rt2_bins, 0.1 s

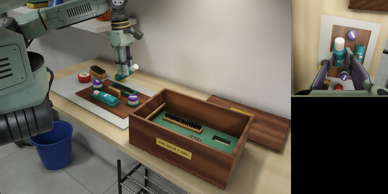R 672 115 122, 2 -14 -99, -99 -13 0, 31. Base. Camera 72 -437 462, 69 53 -49, 62 -79 3

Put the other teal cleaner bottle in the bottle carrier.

0 130 136 123 137 129 120 255 128 128 128
